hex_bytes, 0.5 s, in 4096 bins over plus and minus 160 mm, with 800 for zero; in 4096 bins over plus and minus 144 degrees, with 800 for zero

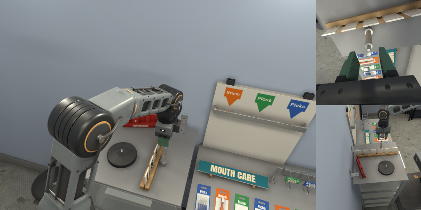R 49 646 583, 0 100 0, 30 0 95, 42. Camera 805, 2 64 77, 100 -3 0

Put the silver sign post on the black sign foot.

7E380581F8008017EB8C8
